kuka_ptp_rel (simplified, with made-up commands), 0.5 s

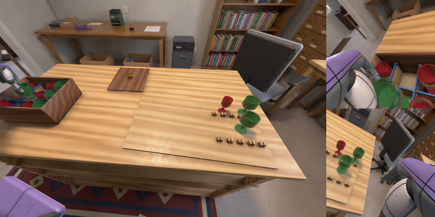R joints 90 112 -33 137 -81 71 -145, 345 -340 290, 0 0 -100, 100 0 0, 96, tips 15 -12 123, 21 106 124, 4 106 125, -13 107 122. L joints 133 96 -106 62 69 -55 35, 358 776 128, 1 0 -100, -47 -88 -1, 34, tips 14 -13 124, 15 -79 125, 7 -45 63, -10 -43 56. Torso joints 400. Base. Head 20 48. Camera 171 27 458, 63 23 -74, 34 -94 0

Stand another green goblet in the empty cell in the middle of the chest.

L: PTP_REL {A1 -3.50, A2 -0.78, A3 -3.63, A4 -0.81, A5 2.50, A6 5.70, A7 2.28}
L: GRIP(18.8)
